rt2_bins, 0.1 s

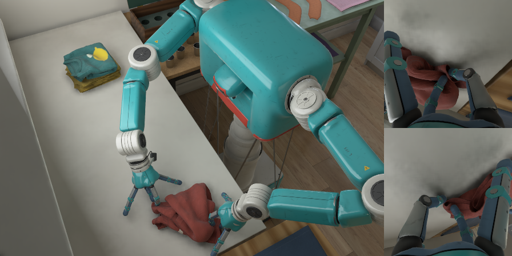R 505 168 798, -2 50 -87, -4 86 50, 16, tips 0 -13 123, 96 0 109, 0 16 123, -96 0 109. L 379 333 796, 33 -29 -90, -66 61 -44, 8, tips 0 11 123, 96 0 109, 0 -11 124, -94 0 111. Base. Camera 661 646 1799, -32 -52 -79, -86 51 1

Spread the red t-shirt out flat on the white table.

0 128 128 128 128 128 128 240 128 129 128 128 128 128 128 127 128 128 128 128 128 128 128 128 128 128 255 128 127 128 128 128 128 128 130 128 128 128 128 128 128 128
